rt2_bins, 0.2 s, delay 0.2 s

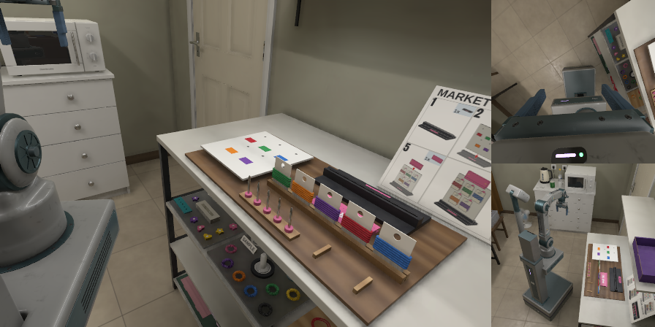R 408 56 329, 0 0 -100, 0 -100 0, 110. Base. Camera -370 -312 409, 87 -16 -47, -15 -99 5

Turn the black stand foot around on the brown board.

0 128 128 128 128 128 128 0 128 128 109
